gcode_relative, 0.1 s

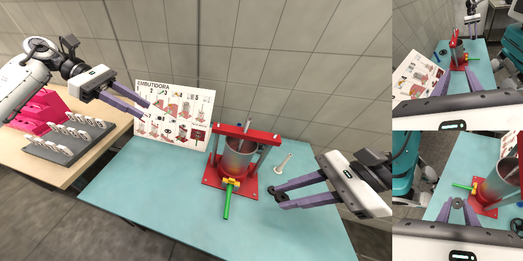R 300 -238 174, 4 60 -80, 99 -13 -5, 34. L 499 182 328, -7 -82 -57, -100 9 0, 45. Base. Camera 153 2 561, 73 2 -68, 3 -100 0

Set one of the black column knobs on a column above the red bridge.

T1 G91 G1 X12.4 Y1.5 Z20.7 A0.3 B0.3 C-0.2 S0.2
